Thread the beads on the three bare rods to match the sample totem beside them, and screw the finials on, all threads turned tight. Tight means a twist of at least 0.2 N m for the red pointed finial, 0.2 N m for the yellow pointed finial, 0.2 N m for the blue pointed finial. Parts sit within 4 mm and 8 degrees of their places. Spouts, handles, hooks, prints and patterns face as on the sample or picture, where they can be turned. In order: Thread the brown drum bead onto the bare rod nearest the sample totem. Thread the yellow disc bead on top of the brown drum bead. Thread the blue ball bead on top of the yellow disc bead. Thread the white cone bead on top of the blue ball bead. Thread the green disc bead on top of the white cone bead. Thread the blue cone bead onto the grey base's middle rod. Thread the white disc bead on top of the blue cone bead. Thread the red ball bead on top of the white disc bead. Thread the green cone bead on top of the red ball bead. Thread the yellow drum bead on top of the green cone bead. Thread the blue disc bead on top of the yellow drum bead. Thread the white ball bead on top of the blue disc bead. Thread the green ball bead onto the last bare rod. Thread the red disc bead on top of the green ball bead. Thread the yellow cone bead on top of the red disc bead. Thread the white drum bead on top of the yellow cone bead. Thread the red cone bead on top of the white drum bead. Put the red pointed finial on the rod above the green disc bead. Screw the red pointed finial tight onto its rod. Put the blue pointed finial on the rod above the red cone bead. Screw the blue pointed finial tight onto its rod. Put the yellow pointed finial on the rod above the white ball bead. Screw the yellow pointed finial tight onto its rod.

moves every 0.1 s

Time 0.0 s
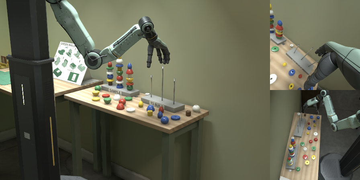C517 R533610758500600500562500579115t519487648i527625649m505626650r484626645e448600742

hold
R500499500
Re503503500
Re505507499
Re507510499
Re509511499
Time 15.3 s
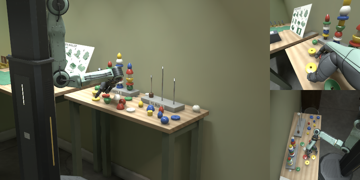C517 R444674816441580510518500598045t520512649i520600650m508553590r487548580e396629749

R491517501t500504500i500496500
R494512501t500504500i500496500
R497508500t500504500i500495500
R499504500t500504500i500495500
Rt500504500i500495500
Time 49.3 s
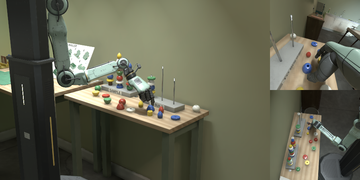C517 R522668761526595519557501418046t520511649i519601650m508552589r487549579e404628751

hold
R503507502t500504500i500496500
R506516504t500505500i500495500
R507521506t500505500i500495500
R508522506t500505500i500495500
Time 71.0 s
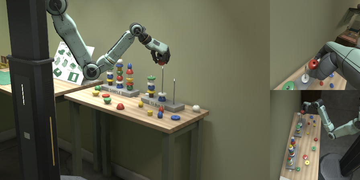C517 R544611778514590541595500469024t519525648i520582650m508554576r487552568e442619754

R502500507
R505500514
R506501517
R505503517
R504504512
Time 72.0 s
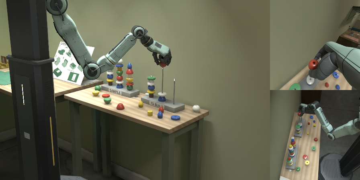C517 R547616786513590542595500469024t519525648i520582650m508554576r487552568e442619757

R500515500
R500522500
R500532500
R500540500
R500544500
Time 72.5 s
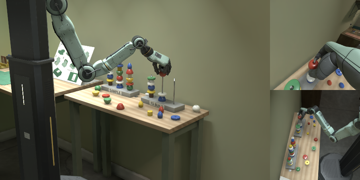C517 R547633786513590542595500470024t520525649i520582650m508554576r487552568e434622756

R500544500
R500544500
R500542500
R500535500
R500525500
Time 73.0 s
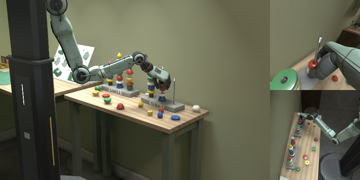C517 R547655786513590542595500470024t520525649i520582650m508554576r487552568e427625754

R499513500
hold
hold
hold
R500500500500499500500t501510498i501491498
R501500500500498500500t500499500i500499500
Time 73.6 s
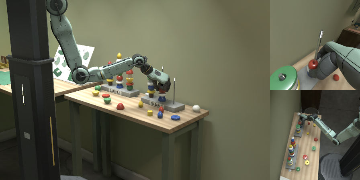C517 R547657786513590542595500470025t520525649i520583650m508554576r487552568e426625754

R501500500500498500500i500501500
R500500500500497500500
R500500500500497500500t501500500i500501500
R499500498500498500500t500499500i500501500
R496497490500499500500t500496500i500505500m500500501r500500501
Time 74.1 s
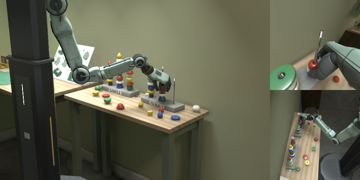C517 R547657786511590543597500474028t520522649i520585650m508554576r487552568e426625754

R493494481t500493499i500510499m500499506r500498505
R488492477500499500500t500491500i500511500m500500507r500497508
R482492479500497500500t500491500i500511500m499500507r500497508
R470495487501491501500t499493500i500508500m499500506r500499506
R461498495502486501500m500499505r500500504
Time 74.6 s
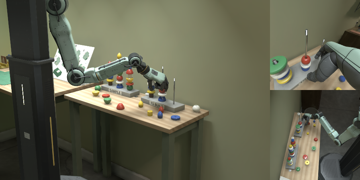C517 R537654776508589544598500481046t520511649i520600650m508554585r487548577e419627750

R458500502503484501500t500499500m500499504
R460501506503483502500t500501500
R463502508503482502500
R466503509503481502500m500500501
R468503509503482502500
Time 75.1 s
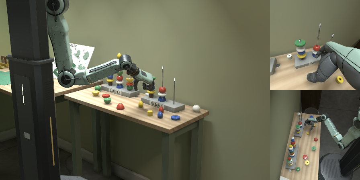C517 R515654779492587548599502513048t520510649i520602650m508553589r487549579e408628749

R468503510503482502500r500500501
R469503510503482501500
R469504510503482502500
R469505511503482502500
R470506512503482502500
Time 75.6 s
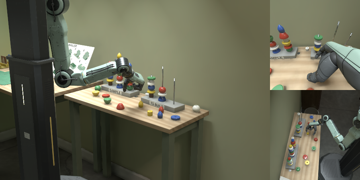C517 R497656785474585547589502545047t519510649i520602650m508553590r487549580e403628749

R469506513503482502500
R468506513503482502500
R467508514503482502500
R465510515503482502500
R462513516503482502500
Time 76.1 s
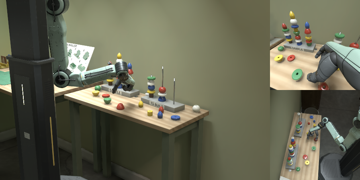C517 R478660792457581539569501572047t519510649i520602650m508553590r487549580e400629750

R462515516502484501500
R471518512502489501500
R481518508501494501500
R491511504
R498504501500499500500
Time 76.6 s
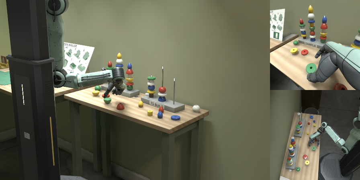C517 R464668797450580533555500584047t519510649i520602650m508553590r487549580e394628750

hold
hold
R498505501t500502500i500498500
R496510502t500505500i500495500
R495514503t500505500
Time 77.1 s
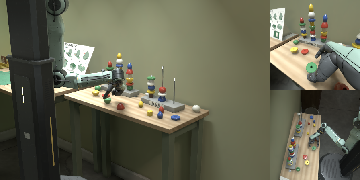C517 R463670798450580533554500584045t520512649i520600650m508553590r487549580e394628750

R494515504t500505500i500495500
R495512504t500504500i500495500
R496508502t500504500i500495500
R498505501t500504500i500495500
Rt500504500i500495500
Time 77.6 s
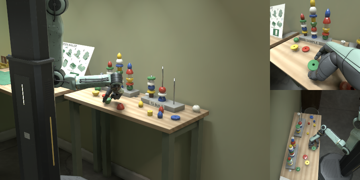C517 R461676799450580532554500584034t519519649i520592650m508553590r487549580e391628750

Rt500504500i500495500
Rt500504500i500495500
R500500500t500504500i500495500
Ri500496499r500500499
R501498500t501509499i501491498m500500497r500500497
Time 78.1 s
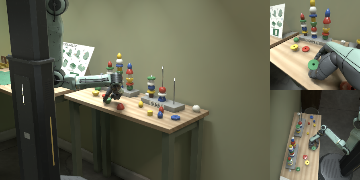C517 R461676799450580533554500584029t519522649i520588650m508553590r487549580e391628750

R503490499500501500500t502514497i502486497m500500496r500500496
R507479497500503500500t502515497i502486497
R517470492500507500500t502516497i502484497m500500496r500500497
R526465488500512500500m500500496r500500497
R531465486500515501500m500500496r500500497
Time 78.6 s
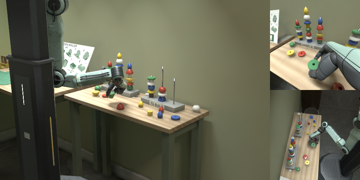C517 R469664796454580538563500578027t519524648i520587650m508553583r487549574e393628750

R533468486501516501500m500500496r500500497
R534471486500517500500m500500496r500501497
R533474487500517500500
R532475487500517500500m500500497r500501497
R531477487500517500500
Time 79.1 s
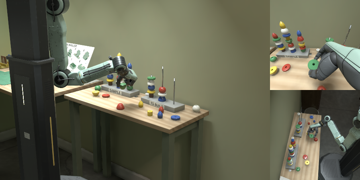C517 R487648789468580551585500553027t519524648i520586650m508553578r487550570e400629750

R531478488500517500500m500501498r500501498
R531478489500517499500
R530479489500517499500
R531479489500518500500
R531479489500518500500
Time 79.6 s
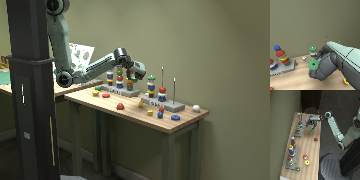C517 R506636783486579559597500523027t519524648i520586650m508554576r487551568e407628749

R532478489499517500500
R533478490499517500500
R534477490500517499500
R536475491500517499500
R538473492500517500500
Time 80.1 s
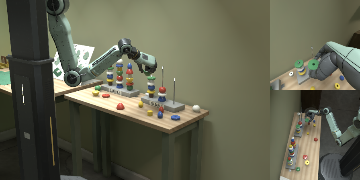C517 R525624777506580560600500490027t519524648i520586650m508554576r487551568e419627748

R538472494500516500500
R536472497499514499500
R528475502499509499500
R518480506500504500500
R508489504500502500500
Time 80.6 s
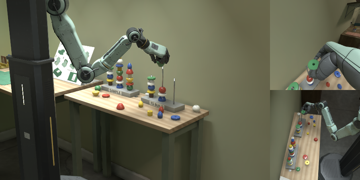C517 R543610776518580558595500470027t519524648i520586650m508554576r487551568e436621749

hold
hold
hold
hold
R502500507
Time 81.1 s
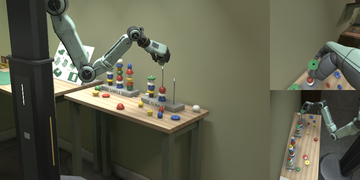C517 R543609777518580557595500469027t519524648i520586650m508554576r487551568e437621750

R504500515
R505501519
R505503518
R504504512
R502505507
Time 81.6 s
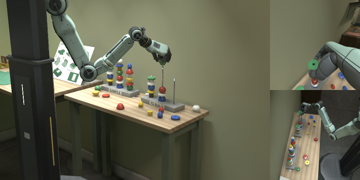C517 R546611785518580557595500469027t519524648i520586650m508554576r487551568e438621753

R501505503
R500505501
R500506500
R499509500
R499516500
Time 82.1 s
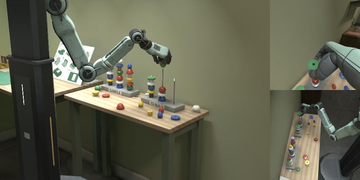C517 R546615786518580557595500469027t519524648i520586650m508554576r487551568e436622753

R500523500
R500532500
R500540500
R500544500
R499543499
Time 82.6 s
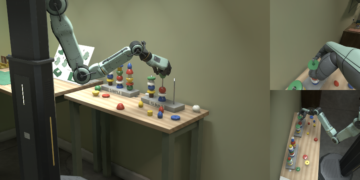C517 R546634786518580557595500470027t519524648i520586650m508554576r487551568e427624752

R499535499
R500525500
R500513500
hold
hold
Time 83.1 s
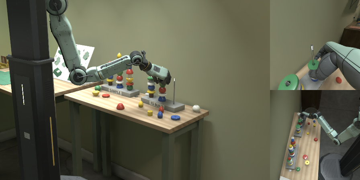C517 R546646786518580557595500469027t519524648i520586650m508554576r487551568e423626752

R499500500500501500500t501512498i501488498r500501499
R499500500500502500500t500504500i500496500r500500499
R500500500500503500500t500499500i500501500r500499500
R500500500500503500500r500499501
R500500500500502500500t500499500i500501500r500500501
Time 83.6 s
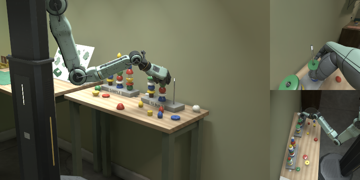C517 R546646786521580557594500466030t519522649i520588650m508554576r487550568e422626752

R499499498500502500500
R496497490t500497500i500503500
R493494480500501500500t500494500i500507500m500499504r500499503
R491495474500502500500t500494500i500508500m500500507r500499506
R488498471499504501500m500500507r500499506
